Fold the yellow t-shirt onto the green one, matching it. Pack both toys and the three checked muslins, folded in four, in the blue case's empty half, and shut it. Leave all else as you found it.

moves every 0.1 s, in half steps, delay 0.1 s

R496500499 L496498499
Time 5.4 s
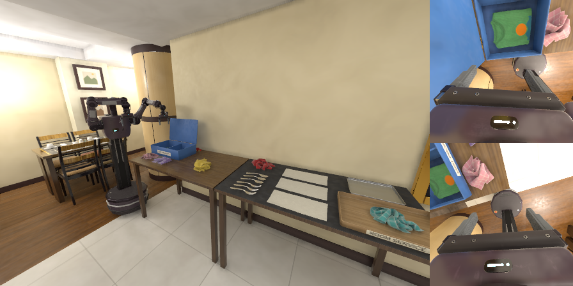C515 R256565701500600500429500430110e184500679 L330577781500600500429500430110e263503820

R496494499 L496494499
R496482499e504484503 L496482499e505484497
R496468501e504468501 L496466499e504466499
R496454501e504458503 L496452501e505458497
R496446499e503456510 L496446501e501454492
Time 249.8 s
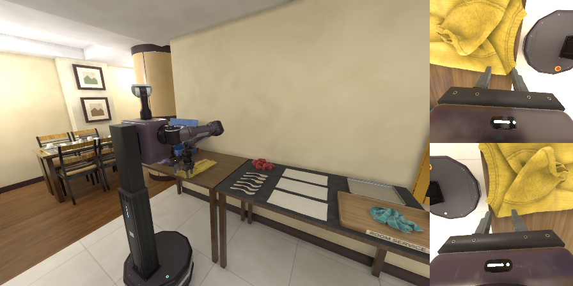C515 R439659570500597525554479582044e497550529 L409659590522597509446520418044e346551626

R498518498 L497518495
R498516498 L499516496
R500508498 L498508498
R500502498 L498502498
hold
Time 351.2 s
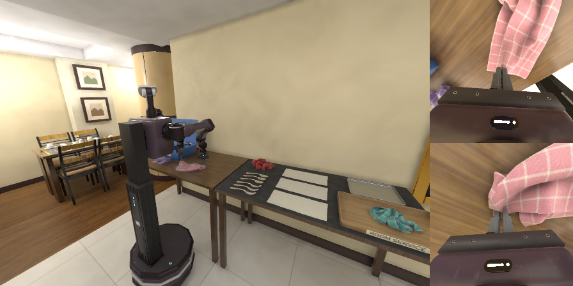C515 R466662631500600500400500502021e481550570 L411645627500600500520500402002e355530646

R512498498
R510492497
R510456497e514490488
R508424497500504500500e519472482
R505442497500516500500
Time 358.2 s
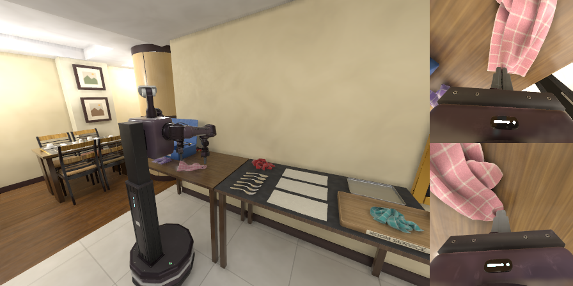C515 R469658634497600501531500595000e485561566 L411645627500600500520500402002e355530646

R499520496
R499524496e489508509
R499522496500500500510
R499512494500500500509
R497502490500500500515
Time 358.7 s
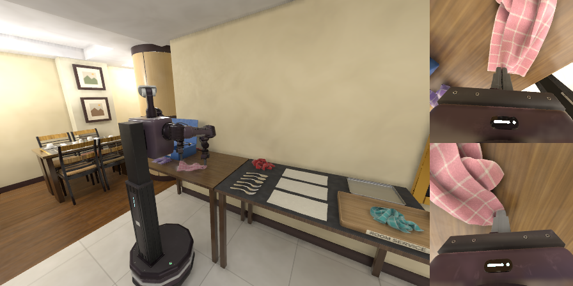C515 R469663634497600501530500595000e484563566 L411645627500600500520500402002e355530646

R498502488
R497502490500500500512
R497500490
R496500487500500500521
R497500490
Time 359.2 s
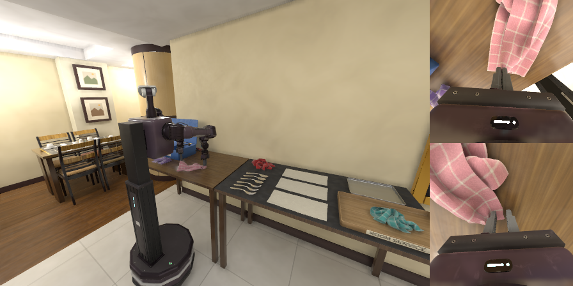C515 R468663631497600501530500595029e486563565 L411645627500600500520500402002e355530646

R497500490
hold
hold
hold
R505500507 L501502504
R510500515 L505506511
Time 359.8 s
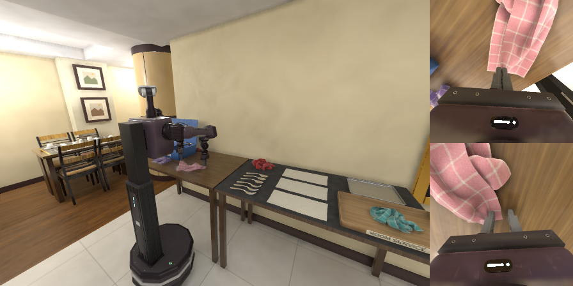C515 R468663631497600501530500595029e486563565 L411645627500600500520500402002e355531646

R513500522 L506506513
R513500522 L508506515
R513500520 L506506513
R511500520 L506506513
R513502522 L506506513
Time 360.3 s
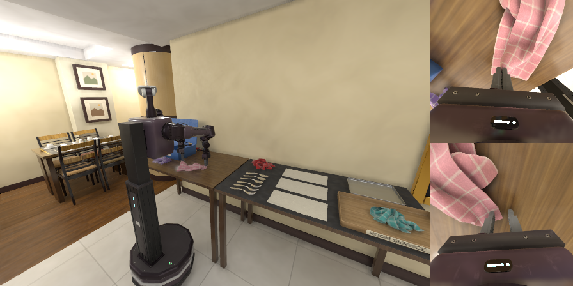C515 R471663637497600501530500595029e481563569 L413647631500600500520500402002e356532646

R513502522 L506506513e501518504
R513502520 L506506513e499522506
R513502520 L506506515e501522504
R513502522 L506506513
R509498519 L506506513
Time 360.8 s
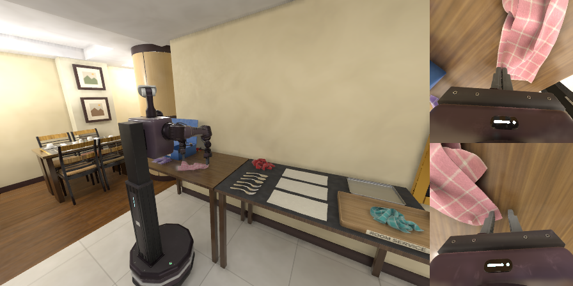C515 R475663643497600501530500595029e473564575 L415649635500600500520500402002e356536647

R505488509
R500476498502500500503
R501470494
R499472494
R499482494
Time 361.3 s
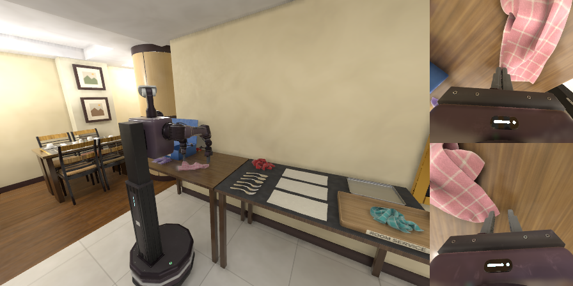C515 R477658645497600502530500595029e475561574 L416650637500600500520500402002e356537647

L500500500
hold
hold
hold
hold
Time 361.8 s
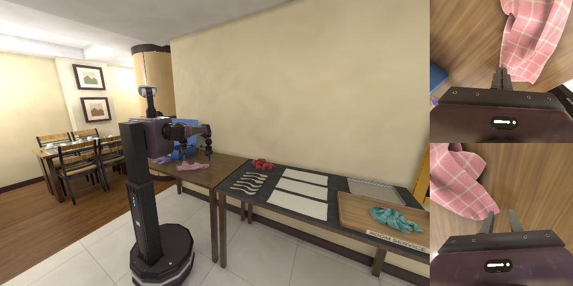C515 R476657645497600501530500595032e475561574 L416650637500600500520500402002e356537647

hold
hold
R499498494
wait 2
R499498496
hold
R499498494500496500500
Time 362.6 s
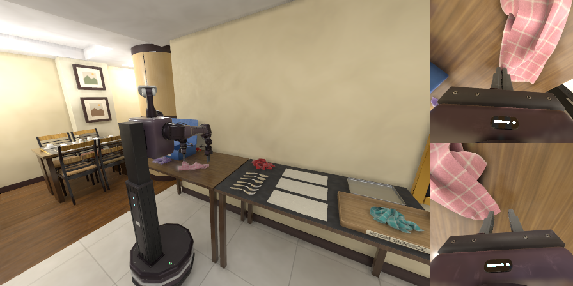C515 R476657645497600501530500595032e475561574 L416650637500600500520500402002e356537647

R496500487500484500500
R495500479500472500500
R495500477500468500500
R495500477500466500500
R495500477500466500500
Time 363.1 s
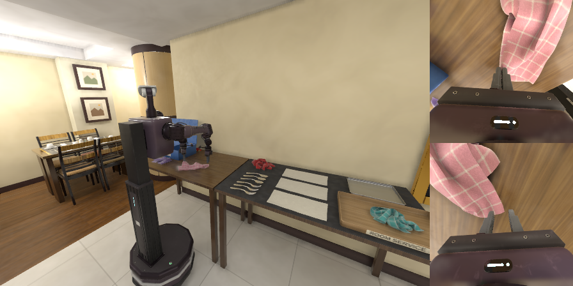C515 R475658641496600501510500600032e479559571 L416650637500600500520500402002e356537647

R493502479500468500500
R496506487500480500500
R499512494
R499516496
R498516498
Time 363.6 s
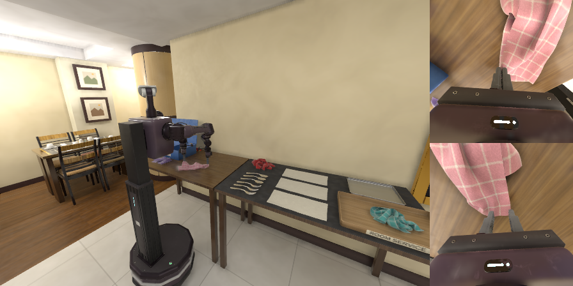C515 R475660638496600500490500600032e480560570 L416650637500600500520500402002e356537647

R498514498
R499514496
R501508496
R501502496500500500497
R501502496500500500496
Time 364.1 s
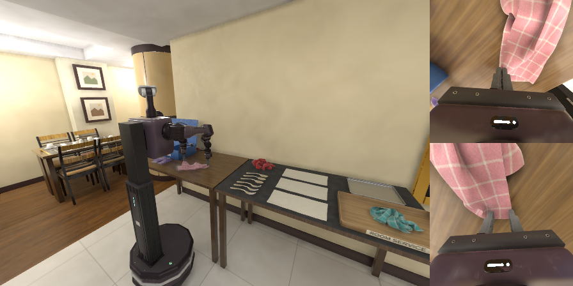C515 R474663638496600500491500600032e479561571 L416650637500600500520500402002e356537647

R501502496500500500509
hold
hold
hold
hold
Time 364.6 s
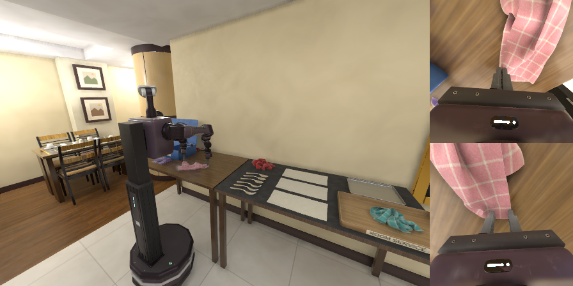C515 R475663638497600500490500600031e479561571 L416650637500600500520500402002e356537647

hold
hold
R499502496500500500490
R499502496500500500490
R501502496500500500490
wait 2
R499502496500500500495
hold
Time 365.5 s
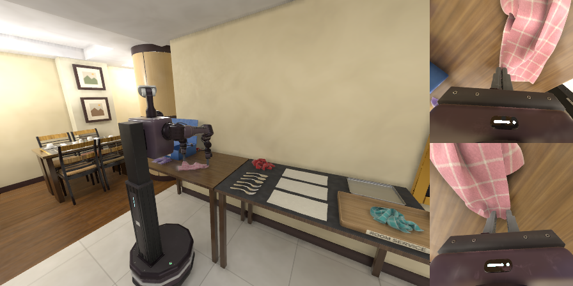C515 R475663638497600500490500600017e479561571 L416650637500600500520500402002e356537647

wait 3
R499502496500500500492
R499502496500500500492
R499502496500500500495
hold
hold
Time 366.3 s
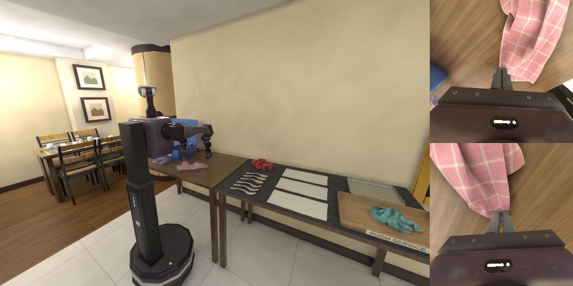C515 R475663638497600500490500600007e479561571 L416650637500600500520500402002e356537647

hold
hold
hold
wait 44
R499488496 L499494496
R499472494 L499488494
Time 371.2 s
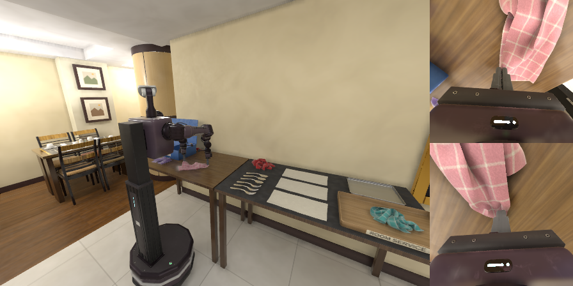C515 R475662638497600500490500600000e480561571 L416649637500600500520500402002e356537647

R501464492 L501486494
R499464492 L501488494
R499464494 L499488494
R499466494 L499488494
R499480496
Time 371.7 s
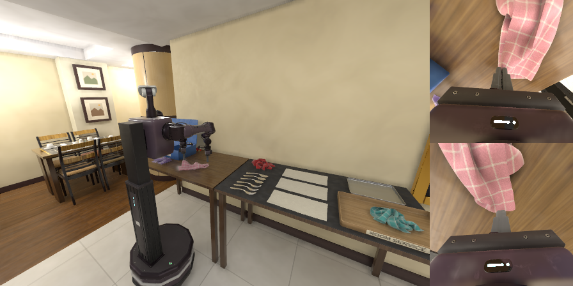C515 R475653637497600500490500600000e483555568 L416646635500600500520500402002e355535647

R499494496
hold
hold
R498506502500496502520
R495512507500490502540
R494514511500488502500
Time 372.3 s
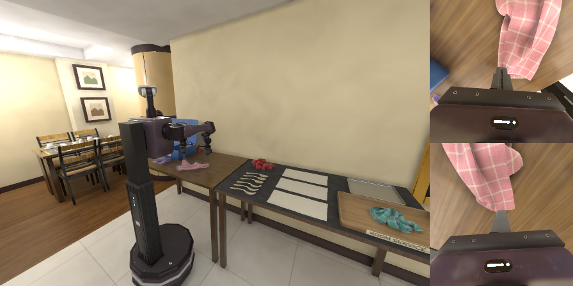C515 R475653638496600499488500599000e482556570 L416646635500600500520500402002e355535647

R495514509500488502500
R497514506502492502500
R498516500
R501516496
R499514496 L500498498
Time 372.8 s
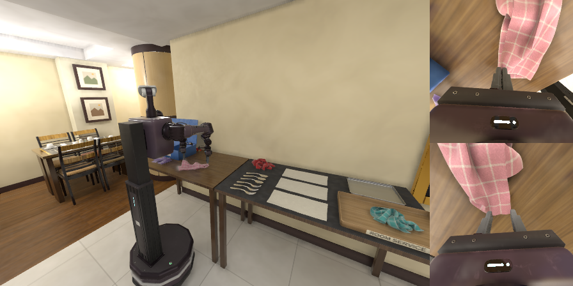C515 R474658640494600499481500598040e479559572 L416646636500600500520500402002e355535647

R498514498
R498514498
R499514496
R499512496
R501506496
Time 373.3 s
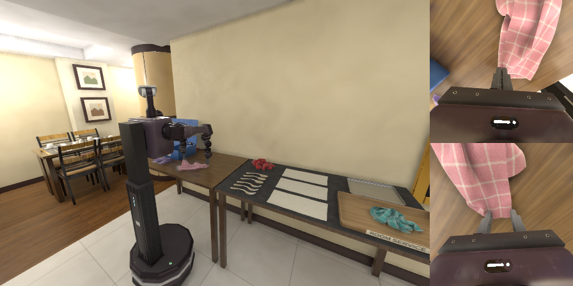C515 R474662640494600499481500598040e477561572 L416646636500600500520500402002e355535647

hold
hold
R501500496500500500494
hold
hold
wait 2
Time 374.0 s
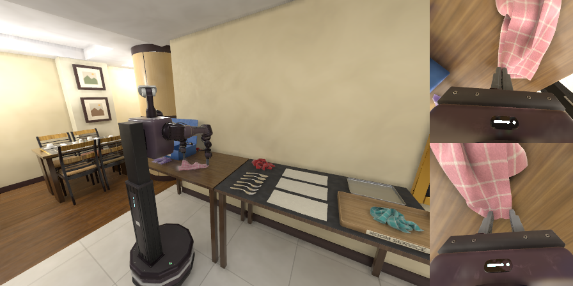C515 R474663640494600499481500598034e477562572 L416646636500600500520500402002e355535647

hold
R498500498500500500497
hold
hold
hold
R499500496500500500495
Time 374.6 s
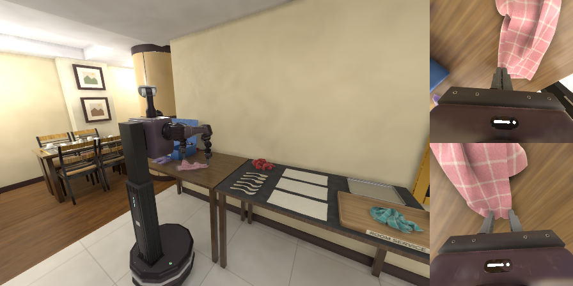C515 R474663640494600499481500598031e477562573 L416646636500600500520500402002e355535647

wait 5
R499500496500500500497
hold
hold
hold
R498500498500500500496
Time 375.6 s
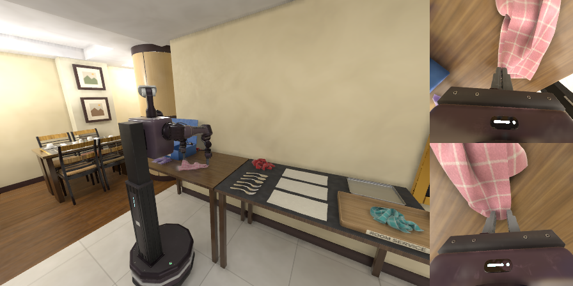C515 R474663640495600499481500598023e477562573 L416646636500600500520500402002e355535647

hold
hold
hold
R499500496502500500496
hold
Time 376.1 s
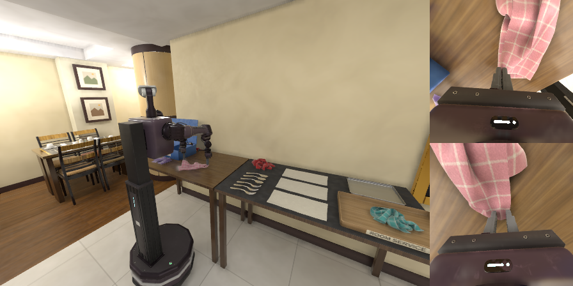C515 R474663640495600499481500598015e477562573 L416646636500600500520500402002e355535647

R499500496500500500500
hold
R501500496500500500497
hold
hold
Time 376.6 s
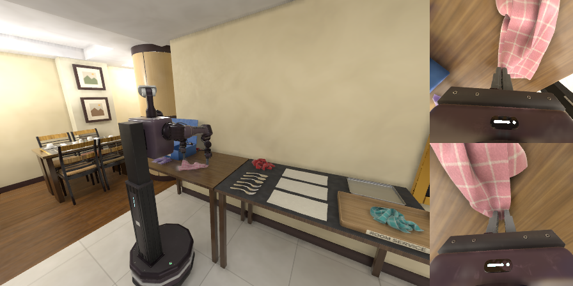C515 R474663640495600499481500598013e477562573 L416646636500600500520500402002e355535647

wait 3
R498500498500500500494
R498500498500500500494
R499500496500500500494
hold
hold
R501500496500500500495
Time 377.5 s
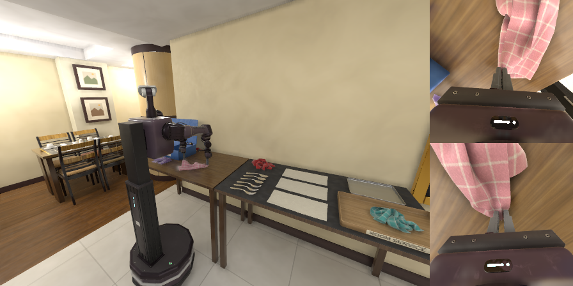C515 R474663640495600499481500598004e477562573 L416646636500600500520500402002e355535647

hold
hold
hold
hold
R490472499502502500500e504480501 L486482498502498500500
R482444500502504498500 L474468498502496500500
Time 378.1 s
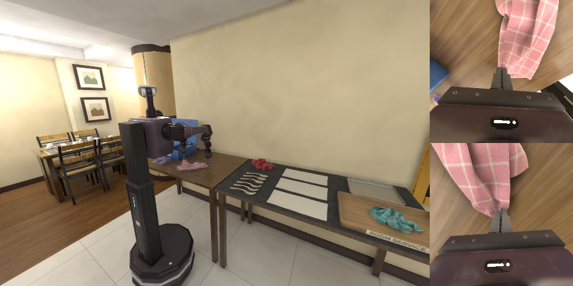C515 R473661640495600500481499598002e478560572 L415645636500600500521500402002e354534647

R478432499503504496500 L470462498502496498500
R476434499502504498500 L470462498502496500500
R480434501504504499500 L470462500504496501500
R479436503504504499500 L474464500504496501500e475476495
R480436501502506498500 L472464500502496500500e471478494
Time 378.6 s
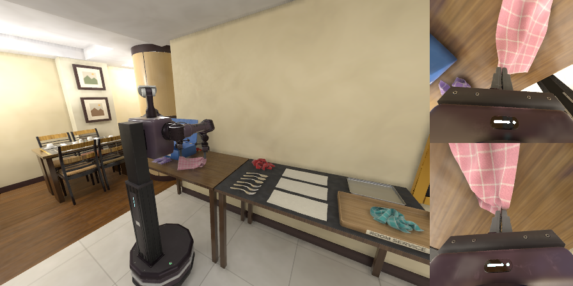C515 R467643641497600503485496599002e482549570 L407634636500600503524503403002e344528646

R478436499502506498500e494458503 L472464498502494500500e471480494
R478436501502504498500e490450503 L472464498502494500500
R480434501502502498500e485450504 L472462500502496502500
R487436506502502498500e483454504 L481452506502498502500
R494440513e479460505 L495440509504500501500
